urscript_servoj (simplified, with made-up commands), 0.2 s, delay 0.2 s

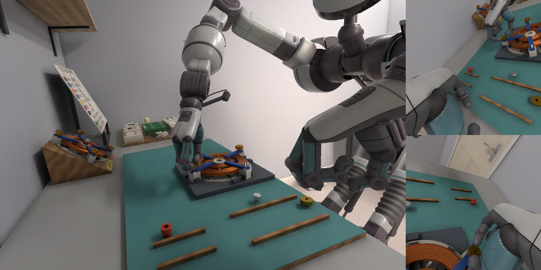R joints 158 15 -145 100 111 -12 21, 775 41 68, -1 0 -100, 69 73 -1, 8, tips 23 37 133, 28 77 136, 9 55 78. L joints 150 84 -115 118 91 -54 4, 642 390 125, 0 0 -100, -86 51 0, 17, tips 24 -32 133, 26 -84 135, 9 -54 93. Torso joints 364. Base. Camera 923 626 313, -30 -92 -25, -94 33 -9
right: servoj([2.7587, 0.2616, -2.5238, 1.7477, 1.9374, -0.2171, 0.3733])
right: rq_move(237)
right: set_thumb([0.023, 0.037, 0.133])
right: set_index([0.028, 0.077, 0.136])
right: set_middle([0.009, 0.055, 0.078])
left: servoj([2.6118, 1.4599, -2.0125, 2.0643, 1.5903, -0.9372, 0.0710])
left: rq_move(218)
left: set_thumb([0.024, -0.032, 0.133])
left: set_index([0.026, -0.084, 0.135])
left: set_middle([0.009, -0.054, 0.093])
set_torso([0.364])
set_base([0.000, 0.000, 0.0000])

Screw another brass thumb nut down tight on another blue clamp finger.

right: servoj([2.7887, 0.2247, -2.5343, 1.8014, 1.3991, -0.3132, 1.1436])
right: rq_move(255)
right: set_thumb([0.027, 0.049, 0.129])
right: set_index([0.029, 0.066, 0.130])
left: rq_move(219)
left: set_thumb([0.025, -0.032, 0.133])
left: set_index([0.026, -0.085, 0.135])
left: set_middle([0.009, -0.054, 0.092])
